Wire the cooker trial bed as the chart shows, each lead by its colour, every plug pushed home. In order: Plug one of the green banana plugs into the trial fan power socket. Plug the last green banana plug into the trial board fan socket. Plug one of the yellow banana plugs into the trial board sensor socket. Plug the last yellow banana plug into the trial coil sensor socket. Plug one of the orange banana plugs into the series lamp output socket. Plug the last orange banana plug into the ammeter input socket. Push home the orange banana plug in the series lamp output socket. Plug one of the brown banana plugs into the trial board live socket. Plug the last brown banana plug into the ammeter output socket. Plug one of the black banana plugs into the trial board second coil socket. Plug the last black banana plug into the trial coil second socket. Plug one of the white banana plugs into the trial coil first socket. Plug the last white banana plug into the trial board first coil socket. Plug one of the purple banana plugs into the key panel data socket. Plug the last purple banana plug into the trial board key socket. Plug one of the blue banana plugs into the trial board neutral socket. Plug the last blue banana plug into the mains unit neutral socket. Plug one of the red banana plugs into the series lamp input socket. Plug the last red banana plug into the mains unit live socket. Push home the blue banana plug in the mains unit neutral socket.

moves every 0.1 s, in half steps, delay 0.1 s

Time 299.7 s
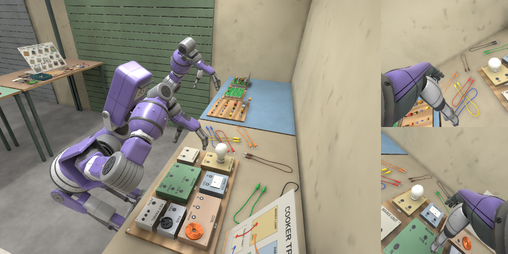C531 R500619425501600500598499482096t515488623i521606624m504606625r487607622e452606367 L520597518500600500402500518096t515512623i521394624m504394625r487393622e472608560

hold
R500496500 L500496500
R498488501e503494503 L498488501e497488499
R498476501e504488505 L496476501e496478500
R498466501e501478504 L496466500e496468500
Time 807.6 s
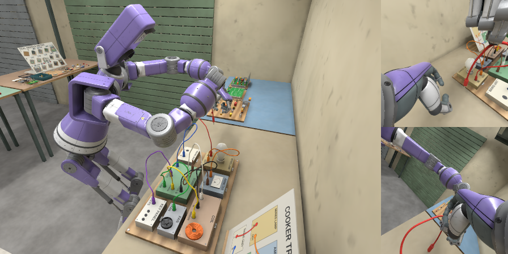C531 R521603496503594535498465594000t517541607i519554608m506544564r490543556e476597409 L539629510475593472425500567014t518474606i518433608m506457574r490460566e472584580

hold
hold
hold
L492498481497500497500
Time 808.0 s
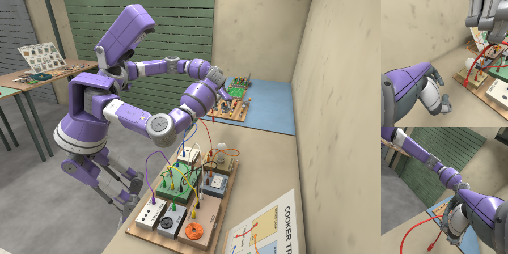C531 R521603496503594535498465594000t517541607i519554608m506544564r490543556e476597409 L539629510475593472425500567014t518474606i518433608m506457574r490460566e472584580

L482496465494500493500e497496507
L477498458492500493500e494494510
L475498460493502495500
L476500462495502497500
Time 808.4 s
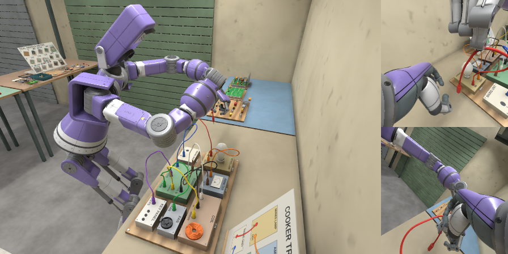C531 R521603496503594535498465594000t517541607i519554608m506544564r490543556e476597409 L535629502479592468426506567014t518474606i518433608m506457574r490460566e471584582

L477502468
L478504472
L481504478
L487502486
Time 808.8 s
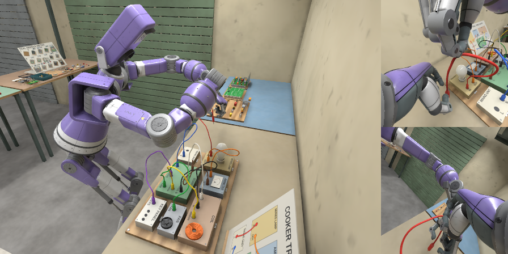C531 R521603496503594535498465594000t517541607i519554608m506544564r490543556e476597409 L530629495480592467426508567014t518474606i518433608m506457574r490460566e471583582

hold
hold
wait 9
L500502502t500495500i500505500
L502502502
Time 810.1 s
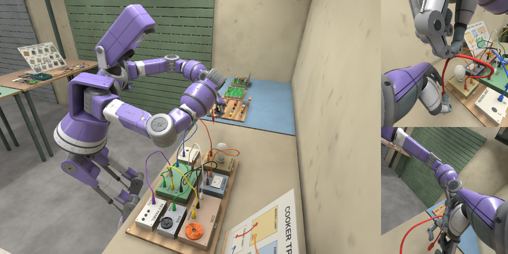C531 R521603496503594535498465594000t517541607i519554608m506544564r490543556e476597409 L529629495479592467426508567014t518474606i518433608m506457574r490460566e471583582

L502502502i500505500
Lt500498500i501505500
Li501505500
Lt500498500i501505500
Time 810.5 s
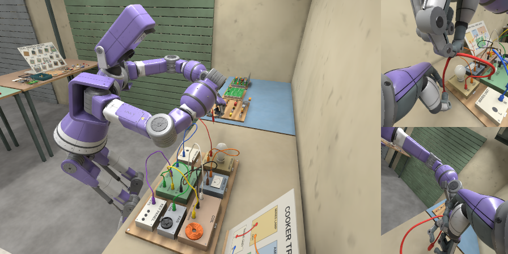C531 R521603496503594535498465594000t517541607i519554608m506544564r490543556e476597409 L530630495479592467426508567006t518468606i518439608m506457574r490460566e471583582

Lt500497500i500505500
Lt500496500i500505500
Lt500496500i500505500
Lt500500499i500502499
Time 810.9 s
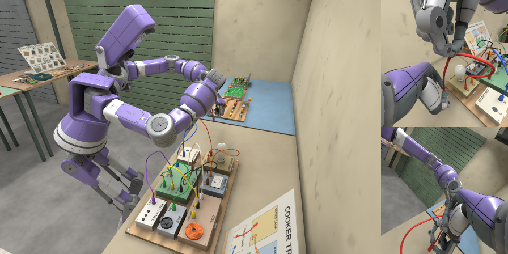C531 R521603496503594535498465594000t517541607i519554608m506544564r490543556e476597409 L530630495479592467426508567001t517466607i518444609m506457574r490460566e471583582

Lt500496496i501505496m500500498r500500498
Lt501492494i502508494m500500497r500500497
Lt501491496i502508496m500500497
Lt501492497i501507496m500500497r500500497
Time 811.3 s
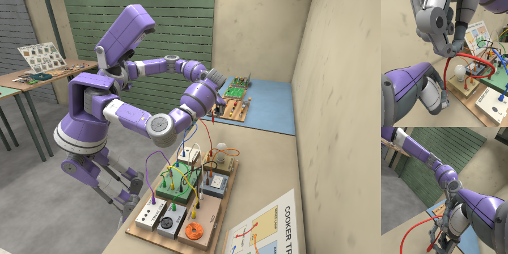C531 R521603496503594535498465594000t517541607i519554608m506544564r490543556e476597409 L530630495479592467426508567000t518464605i519447606m506457572r490460565e471583582

Lt501493498i501507497m500500497r500500497
Lt501493497m500500497
Lt501494497i501506497m500500497r500500497
Lm500500497
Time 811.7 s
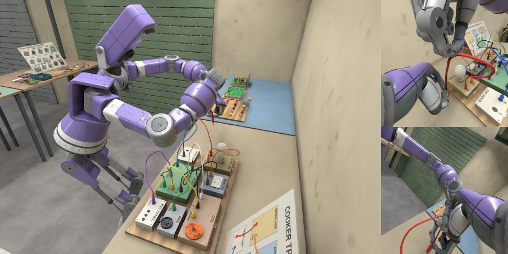C531 R521603496503594535498465594000t517541607i519554608m506544564r490543556e476597409 L530630495479592467426508567000t518463606i521448607m506457568r490460561e471583582

Lm500500497r500499497
Lt501493496i502507496m500500497
Lt500494497i501506497m500499498r500499498
Lt500497498i500503498
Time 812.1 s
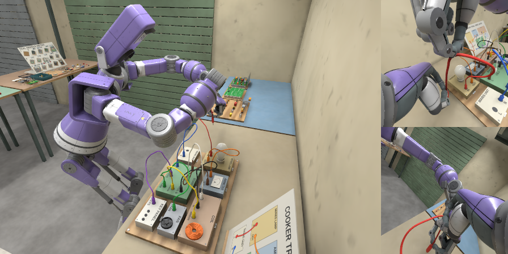C531 R521603496503594535498465594000t517541607i519554608m506544564r490543556e476597409 L530630495479592467426508567000t518464606i520448608m506457565r490459558e471583582

Lt500499500i497501499m500500501r500501501
Lt500501500i499499500m500501502
Lt500502500i499498500
Lt500503500i499497500
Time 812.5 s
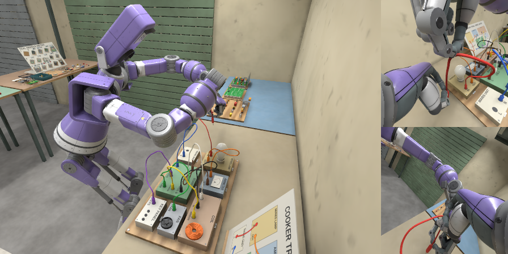C531 R521603496503594535498465594000t517541607i519554608m506544564r490543556e476597409 L530630495479592467426508567000t517464606i519448607m507457564r490459558e471583582

Lt501508502i499490500m500500502r500500504
Lt500510500i498487500m500500502r500500505
Lt500507500m500500506r500500505
Lt499502499i499494500m500500506r500500504
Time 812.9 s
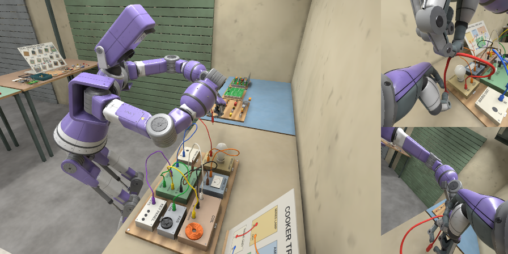C531 R521603496503594535498465594000t517541607i519554608m506544564r490543556e476597409 L530630495479592467426508567011t518473606i518437607m507457567r490460562e471583582

Lm500499506
Lr500500502
hold
hold
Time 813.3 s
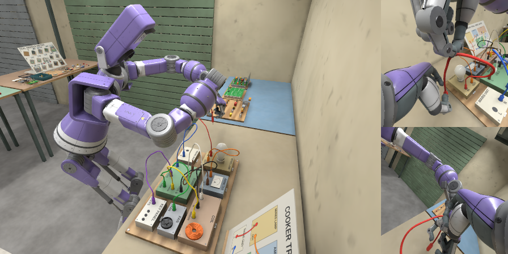C531 R521603496503594535498465594000t517541607i519554608m506544564r490543556e476597409 L530630495479592467426508567014t517473606i517433607m507456574r490460566e471583582

hold
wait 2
L496500499t501496500i501505500
L494502499
L496502499i501505500
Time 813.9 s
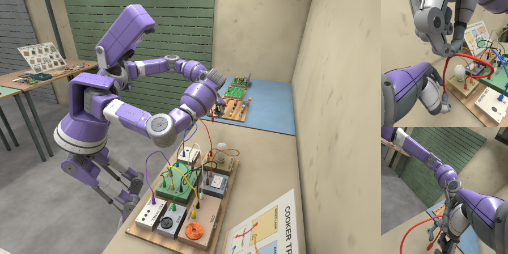C531 R521603496503594535498465594000t517541607i519554608m506544564r490543556e476597409 L529630495479592467426508567009t517470606i518436608m507456574r490460566e471583582

Lt500498500i500505500
Li500505500
Lt500498500i500505500
Lt500497500i501505500
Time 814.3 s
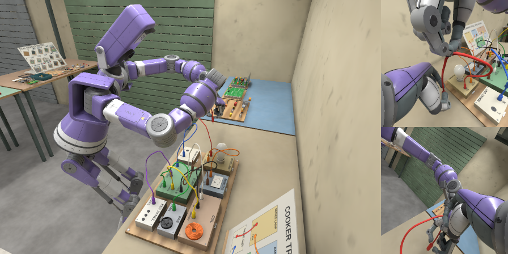C531 R521603496503594535498465594000t517541607i519554608m506544564r490543556e476597409 L529630495479592467426507567005t517468606i518441608m507456574r490460566e471583582

Lt500496500i501505500
Lt500496500i501505500
Lt500501500i500501500
Lt500498498i500503498m500500499r500500499
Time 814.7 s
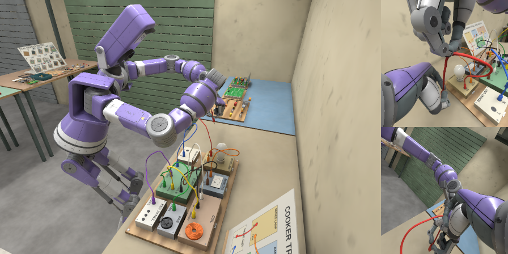C531 R521603496503594535498465594000t517541607i519554608m506544564r490543556e476597409 L529630495479592467426508567000t517465606i519447608m507456574r490460566e471583582

Lt500496498i500504498m500500497r500500497
hold
Lm500500497r500500497
Lt501496498i501504498m500500497r500500497
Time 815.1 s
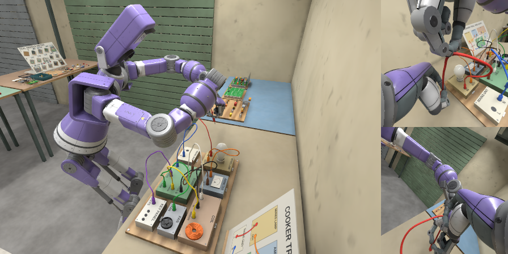C531 R521603496503594535498465594000t517541607i519554608m506544564r490543556e476597409 L529630495479592467426508567000t517464606i519448607m507456571r490460563e471583582

Lt501495498m500500497
Lm500500497r500500497
Lm500500497r500499497
Li500504498m500500497
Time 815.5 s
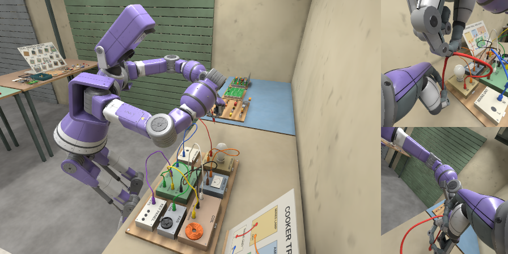C531 R521603496503594535498465594000t517541607i519554608m506544564r490543556e476597409 L529630495479592467426508567000t518463605i520448607m507456568r490460560e471583582

Lm500500497r500499498
Lr500499498
Lt500498499i500500499m500500501r500500501
Lt500504500i499492500m500499504r500501505
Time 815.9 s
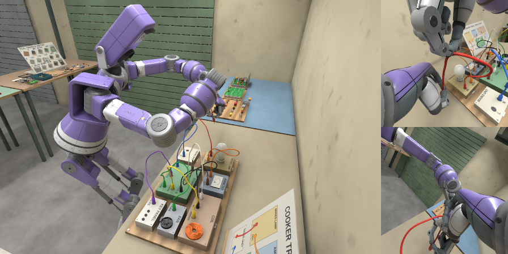C531 R521603496503594535498465594000t517541607i519554608m506544564r490543556e476597409 L529630495479592467426508567000t518463605i519448607m507456564r490458557e471583582

Lt499509501i498486500m499500508r500502508
Lt499510503i498486501
Lt500507501i499492500m500501505r500500504
Lm500500502
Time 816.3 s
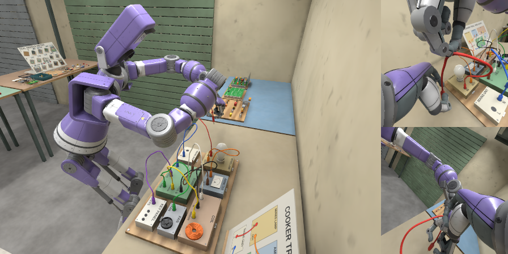C531 R521603496503594535498465594000t517541607i519554608m506544564r490543556e476597409 L529630495479592467426508567012t517472607i517434608m506456572r490460565e471583582

Lm500500502
hold
hold
hold
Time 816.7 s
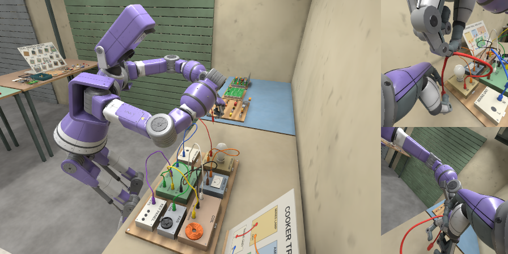C531 R521603496503594535498465594000t517541607i519554608m506544564r490543556e476597409 L529630495479592467426508567014t517474607i517433607m506456574r490460566e471583582

hold
hold
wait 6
L500500502t500495500i500505501
hold
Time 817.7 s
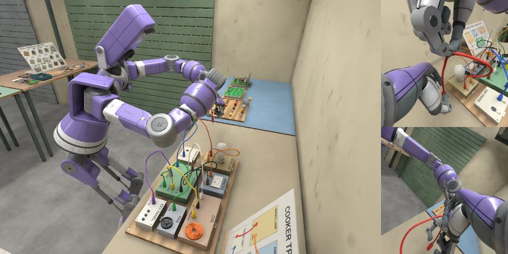C531 R521603496503594535498465594000t517541607i519554608m506544564r490543556e476597409 L529630495479592467426508567014t518474607i517433607m506456574r490460566e471583582

L502502502i501505500
Lt500498500i501506500
L500500500i501506500
Lt500498500i500505500
